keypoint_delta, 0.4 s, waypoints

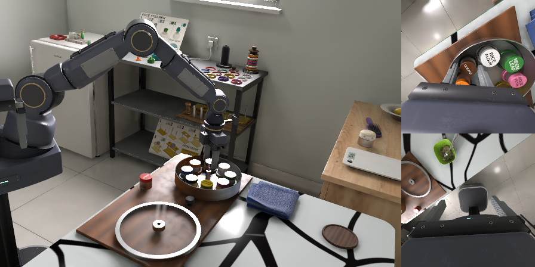R -369 327 583, 0 100 0, -85 0 -53, 110. L 85 601 1085, 0 100 0, 46 0 -89, 47. Base. Camera 655, 4 42 91, 100 -9 0

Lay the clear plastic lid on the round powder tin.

R500500500499500500499500500 L480450454511499507490499495
